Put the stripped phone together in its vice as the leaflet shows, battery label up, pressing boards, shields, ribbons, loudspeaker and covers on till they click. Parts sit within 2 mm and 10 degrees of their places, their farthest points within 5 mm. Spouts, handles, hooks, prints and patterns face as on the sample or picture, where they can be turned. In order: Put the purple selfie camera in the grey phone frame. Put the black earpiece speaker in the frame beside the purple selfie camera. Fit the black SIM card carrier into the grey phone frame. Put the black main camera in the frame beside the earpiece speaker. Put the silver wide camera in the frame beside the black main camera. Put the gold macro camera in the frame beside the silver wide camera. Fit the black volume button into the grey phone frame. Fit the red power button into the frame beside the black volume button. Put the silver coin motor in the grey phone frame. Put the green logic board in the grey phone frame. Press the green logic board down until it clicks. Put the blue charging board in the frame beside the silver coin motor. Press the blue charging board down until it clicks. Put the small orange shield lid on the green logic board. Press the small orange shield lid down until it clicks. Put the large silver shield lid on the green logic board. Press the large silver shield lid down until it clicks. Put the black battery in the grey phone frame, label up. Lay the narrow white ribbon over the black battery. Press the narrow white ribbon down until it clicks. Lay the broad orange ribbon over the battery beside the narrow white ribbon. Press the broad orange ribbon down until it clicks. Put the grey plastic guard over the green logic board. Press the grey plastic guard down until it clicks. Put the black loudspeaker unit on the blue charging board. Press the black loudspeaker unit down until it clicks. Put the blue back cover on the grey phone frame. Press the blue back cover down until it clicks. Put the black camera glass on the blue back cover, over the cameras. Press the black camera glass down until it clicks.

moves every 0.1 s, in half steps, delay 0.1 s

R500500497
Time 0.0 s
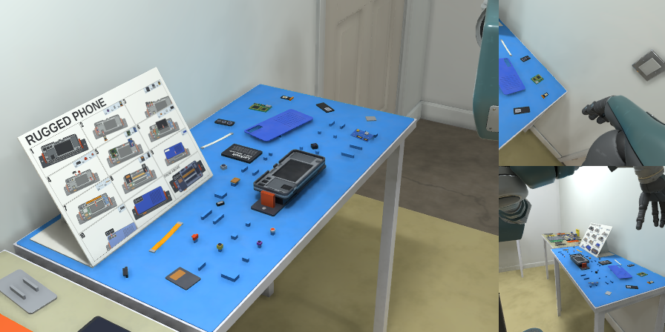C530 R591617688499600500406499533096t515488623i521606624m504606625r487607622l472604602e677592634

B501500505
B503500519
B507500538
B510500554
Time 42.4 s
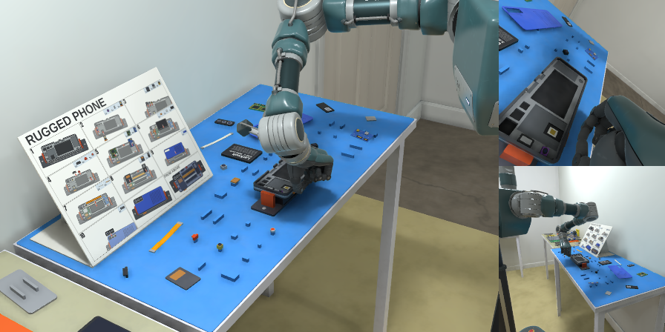C530 R525691548501600503558497582000t517540606i520551607m506543567r490540560l479540554e527610594

R503496500t501504498i501497498r500500498l500500498
R502476506500508500500t500500499i500501499m500500501r500500501l500500501
R502456516499518498500t500494500i499509500m500500506r500500504l500499502
R502462528499540498500t500490501i498513501m500501507r500500508l500499506
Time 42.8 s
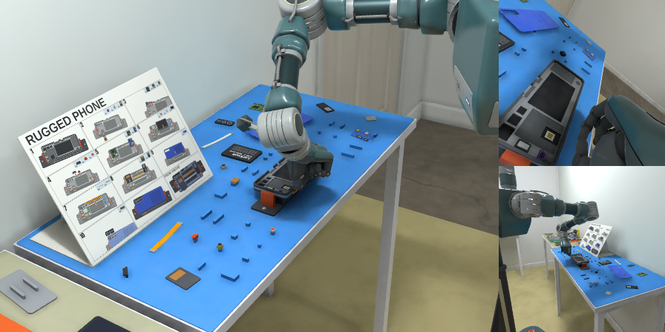C530 R525687549501600503561497579000t517539606i520552607m506543566r491540558l479540553e527609596

R505482535499558498500t500490501i498511501m500500505l500500504e525494556
R506498540500568497500m500500503r499501503l500500503e530500560
R507502537500570497500t500498500m500500502r499500501l500500502e535500563
R507502537500570497500m500500502r500500501
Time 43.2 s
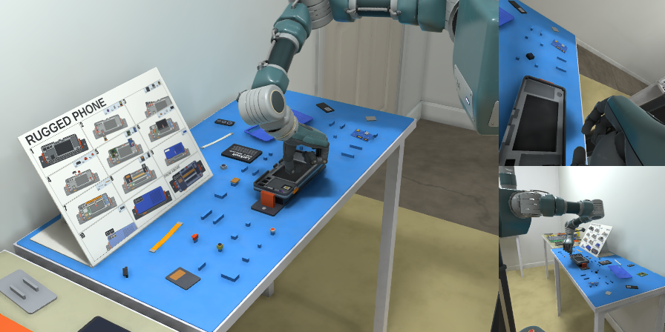C530 R525683556504600501588496547010t517529606i518564608m506543573r490540565l478540558e532607607

R508502539500570497500
R508502539500570497500
R509502537500570497500e556502566
R508502536499568498500e559496563
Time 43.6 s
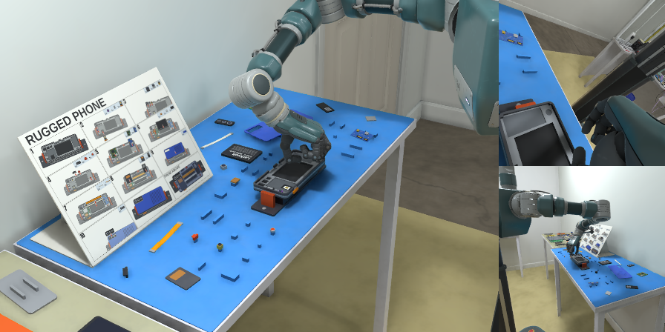C530 R527683565506600498600494497010t517529606i518565608m506543574r490540566l478539559e542609621

R509502537499568498500e567498563
R508502539499570498500e573498561
R508502539499570498500e574494556
R507500537499568498500
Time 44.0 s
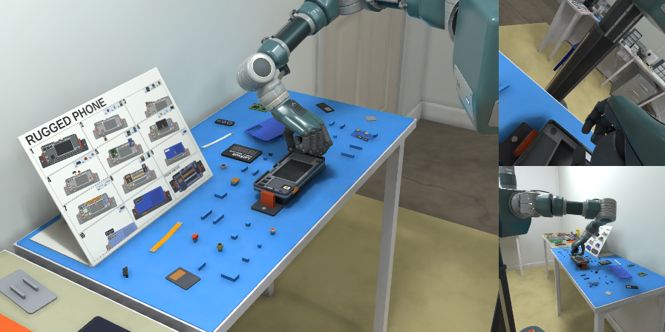C530 R528684573505600494586492449010t517529606i518565608m506543574r490540566l478539559e556608634

R509500537499568498500
R509502537499570498500
R509502537499570498500
R509502537497568500500
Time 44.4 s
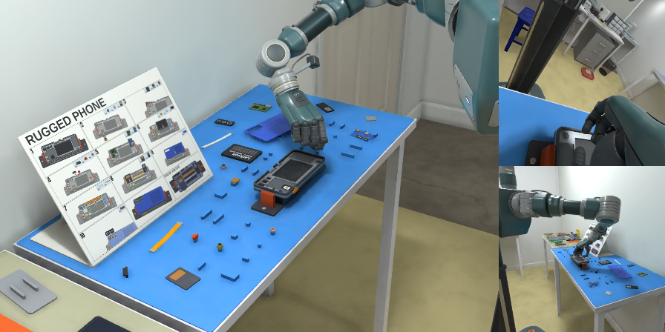C530 R530684581503600491549490413010t517529606i518565608m506543574r490540566l478539559e573607644

R509502537498568501500
R509502537500570500500
R509500537499570498500
R509502537497568500500
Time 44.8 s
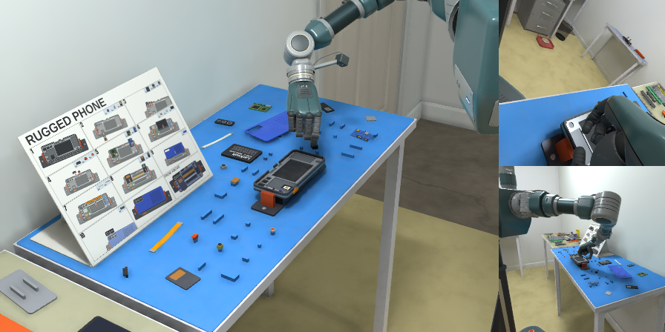C530 R531684589499599489500489401010t517529606i518565608m506543574r490540566l478539559e592606650

R509502537498568501500
R509502537498570501500
R508502536498570501500
R510504535500570500500e573486495
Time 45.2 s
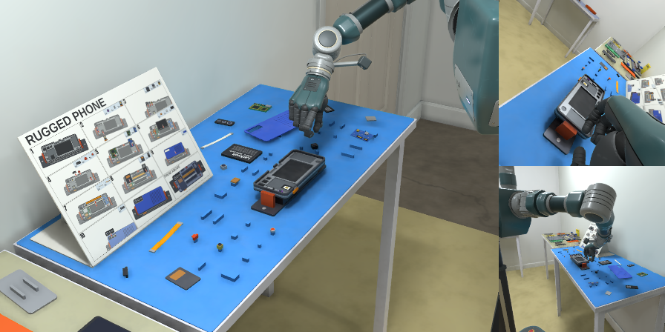C530 R532684598493599489452487413010t517529606i518565608m506543574r490540566l478539559e610602651

R510502535500566500500e564488494
R505500528500554503500e543482492
R502500520500542503500
R504504517500534500500
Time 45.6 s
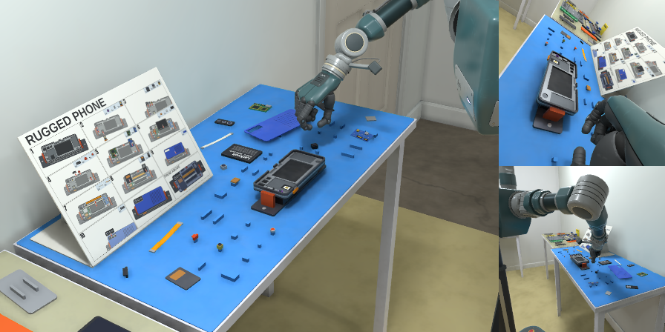C530 R533684605488599492420485442010t517529606i518565608m506543574r490540566l478539559e623599650

R504504517500534500500
R504512517500534500500
R504526519500532500500
R503534522500532500500
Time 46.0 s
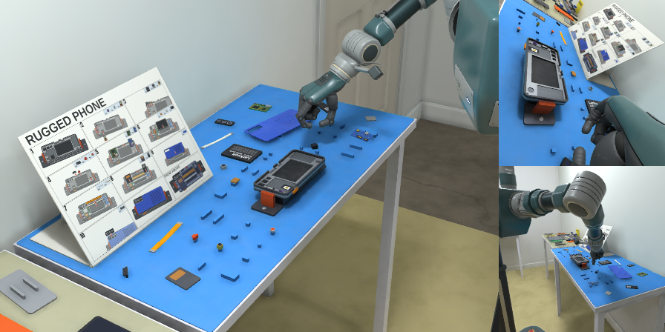C530 R534686609486599494408485463010t517529606i518565608m506543574r490540566l478539559e626597649

R502542520500526500500e508530497
R502554513501514502500
R501552509e479514505
R501528504
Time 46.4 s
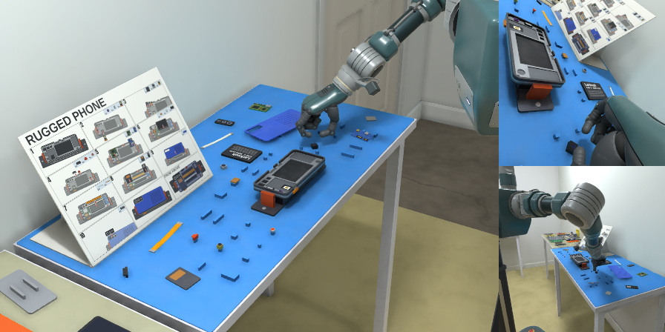C530 R535695613485599496404485477010t517529606i518565608m506543574r490540566l478539559e628604649

hold
R500502497
hold
hold
R498508497
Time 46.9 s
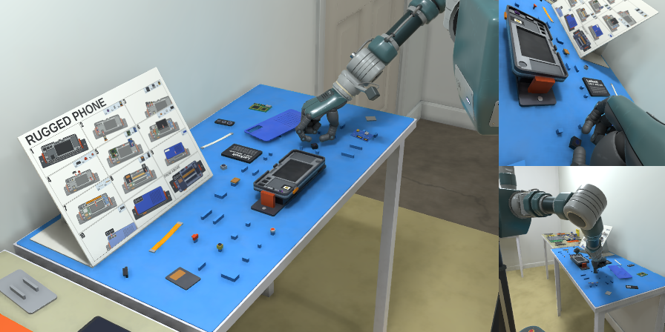C530 R535697613485599496404485477010t517529606i518565608m506543574r490540566l478539559e626605649

R496514498
R496516498
R499514498e487502502
R499510498
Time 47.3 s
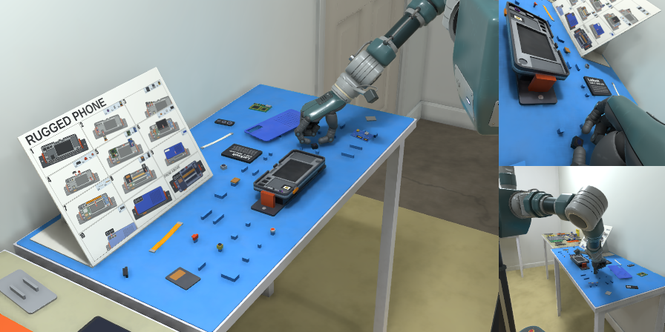C530 R534699613485599496404485477010t517529606i518565608m506543574r490540566l478539559e624606650

R500506497499500498500
hold
hold
hold
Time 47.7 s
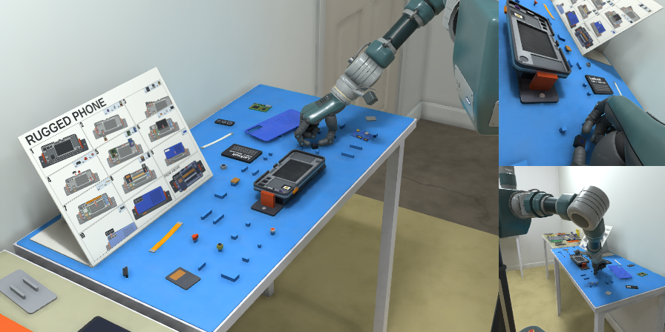C530 R534700613486599496404485477010t517529606i518565608m506543574r490540566l478539559e622606650

Rt500505500i500496500
hold
Ri500496500
Ri500495500
Rt500501500
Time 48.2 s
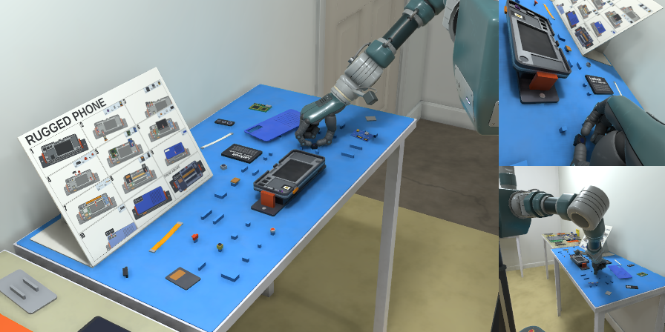C530 R534700613486599496404485477003t517534606i518561608m506543574r490540566l478539559e622606650

Rt500498499i500499499
Rt501501498i501497498m500500499r500500499l501500499
Rt501504498i501496497m500500497r500500497l501500497
Rt501505498i501495497
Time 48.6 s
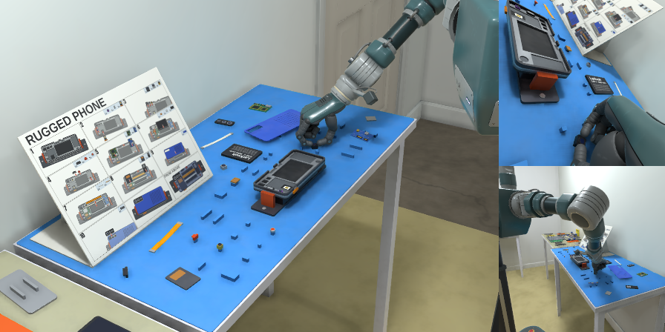C530 R534700613486599496404485477003t517533606i518559608m506543574r490540566l479539559e623606650

Rt500505498i501493497m500500497r500500497l501500497
Rt500506497m500500497r500500497
Rm500500497r500500497l500500498
Rm500500497r500500497l500500498
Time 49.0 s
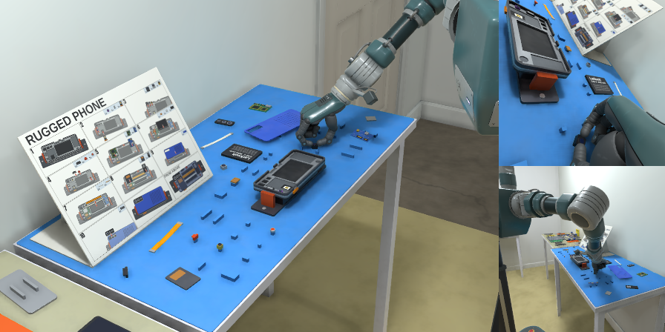C530 R534700613486599496404485477003t518533606i518559608m506543570r490540562l479540555e623606650

hold
R500496497m500500497r500501497l500501498
R500472497
R498444494500502500500m500500497l500501498
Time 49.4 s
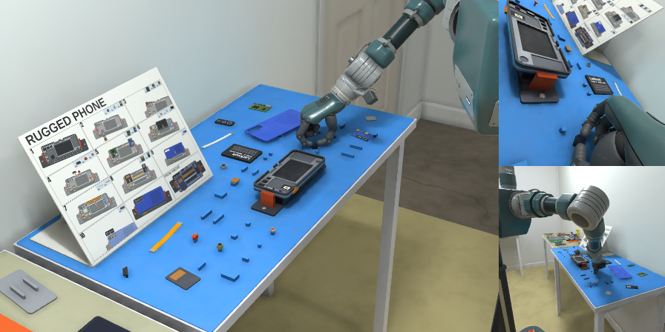C530 R534700613486599496404485477003t518533606i518559608m506543567r491540559l479540553e623605650

R491426477500508500500m500501498r499501499l500501499
R479426456500516500500
R463452431500526500500
R452480414500534500500m500501499r500501499
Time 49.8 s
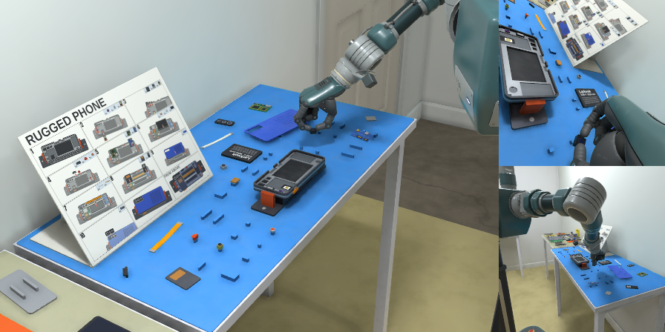C530 R532686609486599496403485483003t518533606i518559608m506544564r490541557l478541551e626601649

R443494408501538502500
R444498407501540502500
R446500406500540500500
R446500406502540499500
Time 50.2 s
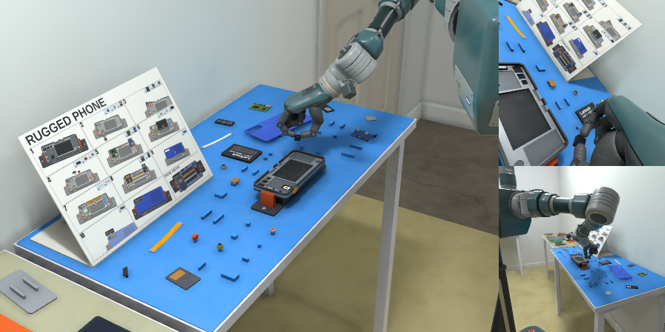C530 R521683590485599500402485508004t518533606i518559608m506545563r490542556l478541551e597604651

R446500406502540499500
R448500405502540499500
R448502405501538502500
R451508410501534502500e385530393
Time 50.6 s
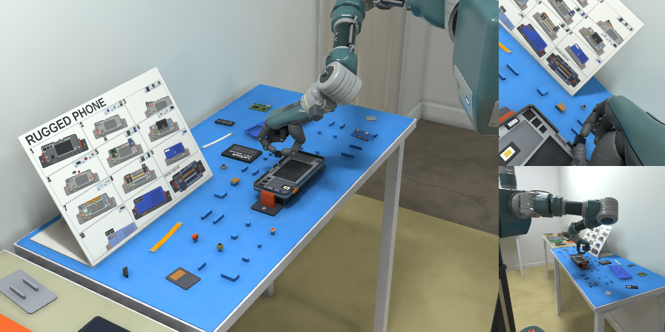C530 R510683571486599503408486537004t518533606i518559608m506545563r490542556l478541551e559610636

R463524431500524500500e421524412
R478538455502512499500e455526439
R491530480e482520471
Re495504493
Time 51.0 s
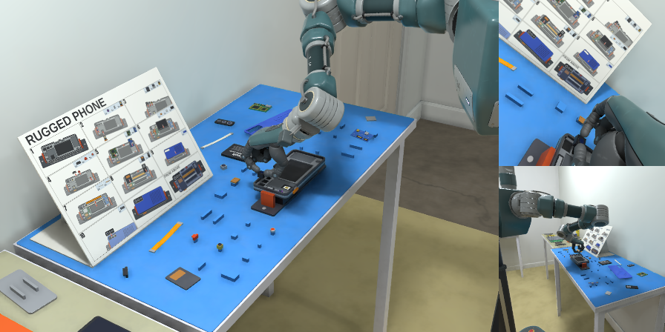C530 R501687556487599506416486553004t518533606i518559608m506545563r490542556l478541551e541616618

hold
hold
R502508499
R503514498498498501500
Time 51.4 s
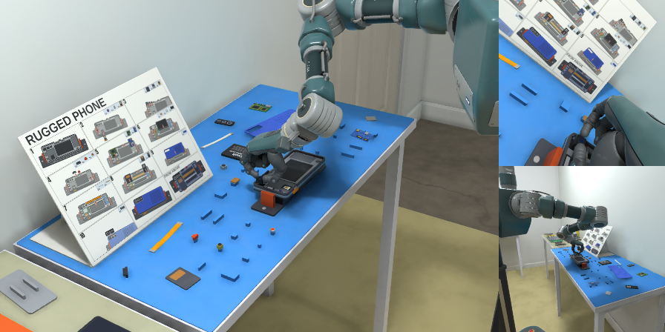C530 R501688556488599506416486553004t518533606i518559608m506545563r490542556l478541551e540617617

R502514496
R502510499
hold
hold
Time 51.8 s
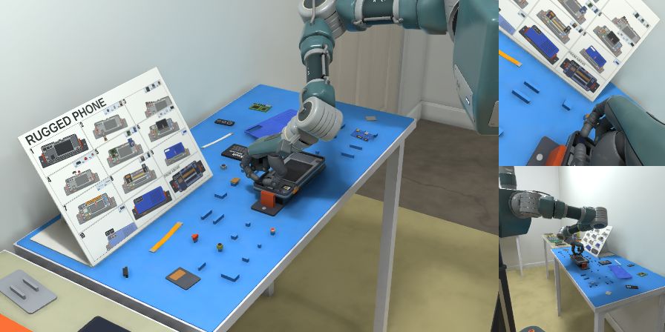C530 R501691555487599505416486552004t518533606i518559608m506545563r490542556l478541551e540618617

Rt500504498i501495498
Rt500501499i500498499
Rt500499500i500501500
Rt500498500
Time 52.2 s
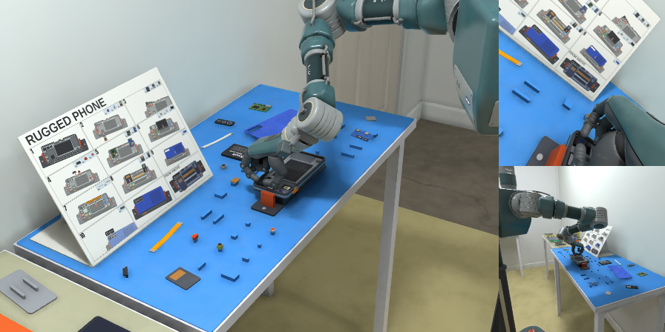C530 R501691555487599505416486552004t518533606i518559608m506545563r490542556l478541551e540618617

Rt500497500i500503500
Rt500499500
R500498497t500499500
R500486497
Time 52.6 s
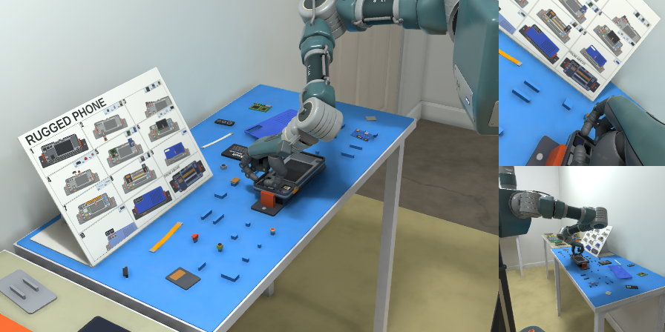C530 R501691556487599505416486552007t518531606i518561608m506545563r490542556l478541551e540618617

R502472499t500500501i500501500m500499502r500499502l500499502
R502478499t500501500m500499506
Rr500499506l500498505
R500500497m500500506r500499504l500499503
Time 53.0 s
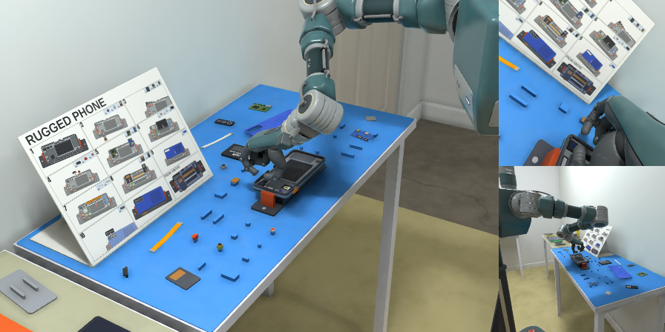C530 R501687556487599505416486552007t518531607i518562608m506544567r490541558l478540553e541616618

Rm500500505
R500496500m500499505r500500502l501500502
R495478511501504502500r500500502
R488462525501508502500r500500502e508470519
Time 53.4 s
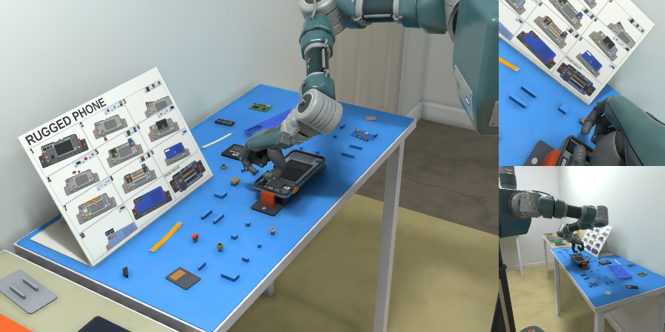C530 R501686556487599505416486552006t518532606i518563608m506543573r490540563l478539557e541616618

R472470551501518502500r500500502l500500502e516472526
R457488574501528502500r500500502e521480529
R448498586503532500500
R445500585503534500500
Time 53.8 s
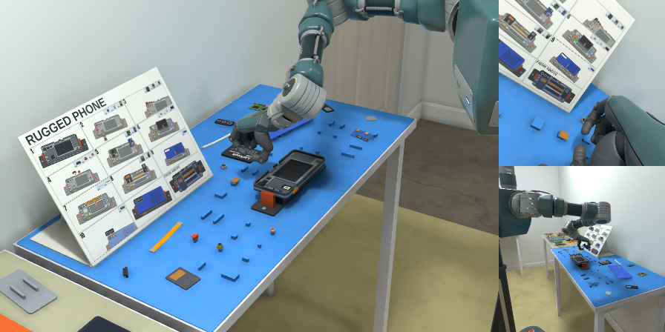C530 R494681569487599508425485565006t518532606i518563608m506543574r490540565l478539559e544611623

R447502584504534502500
R450510582502532503500
R462538564502522503500e502514499
R474570540501514502500e495526489
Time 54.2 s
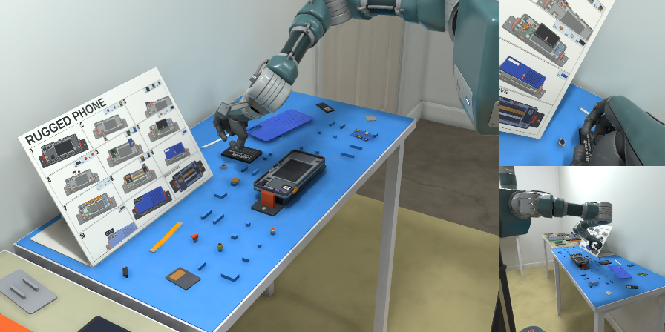C530 R482682587489599512442483580006t518532606i518563608m506543574r490540566l478539559e547612626

R488578518e490532483
R496566508e491526484
R500538500e496516491
Re500508497
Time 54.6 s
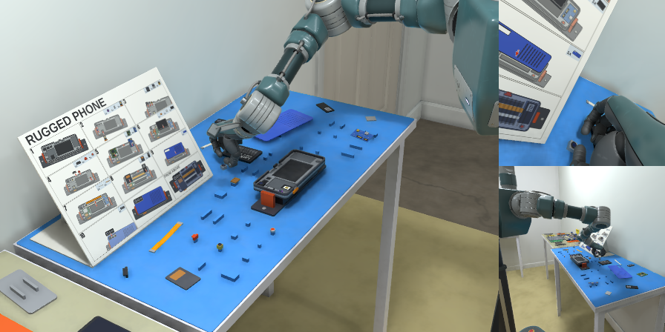C530 R479697591489599513446483582006t518532606i518563608m506543574r490540566l478539559e545617623

hold
hold
R502500499
hold
hold
R502500499
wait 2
R502504499
